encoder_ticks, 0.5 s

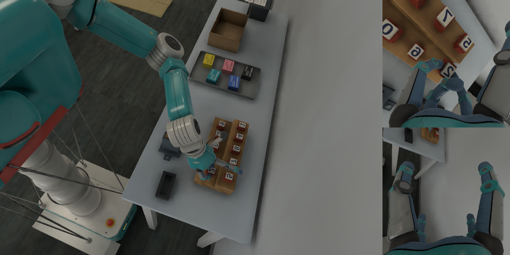R joints 29 63 11 108 -80 85 -117, 462 -346 389, 45 66 -60, 85 -52 7, 126, tips 0 -73 123, 72 0 123, 0 72 123, -72 0 123. L joints 48 32 -54 95 -149 83 65, 541 162 83, 48 4 -88, 88 6 48, 67, tips 0 98 106, 15 0 124, 0 17 79, -15 0 124. Torso joints 507. Base. Camera 514 -129 770, -11 51 -85, 93 36 10
2374,2762,2177,3272,1140,3019,715,126,0,-73,123,72,0,123,0,72,123,-72,0,123,2592,2413,1433,3126,349,2994,2786,67,0,98,106,15,0,124,0,17,79,-15,0,124,507,0,0,2048

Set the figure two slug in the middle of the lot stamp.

2374,2762,2177,3272,1140,3019,715,126,0,-73,123,72,0,123,0,72,123,-72,0,123,2499,2585,1497,3464,399,3126,2858,67,0,99,105,1,0,116,0,17,79,0,0,116,507,0,0,2048
